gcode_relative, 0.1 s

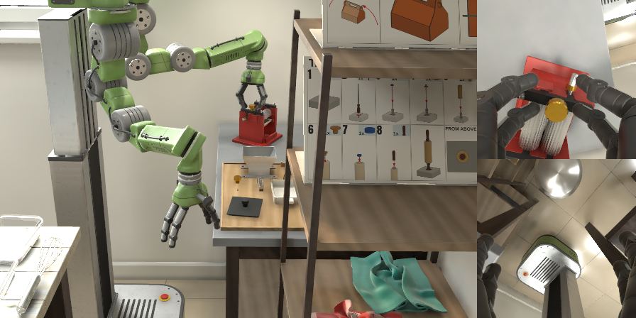R 315 -493 87, 0 0 -100, -76 -65 0, 126, tips 18 -74 147, 18 74 147, -18 74 147, -18 -74 147. L 493 341 168, -5 -12 -99, -96 28 1, 38, tips 18 27 147, 18 -27 147, -18 -26 147, -18 27 146. Base. Camera 429 -1801 869, 1 92 -40, 100 0 2

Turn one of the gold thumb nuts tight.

T2 G91 G1 X3.8 Y0.7 Z0.0 A0.1 B0.0 C12.4 S37.7
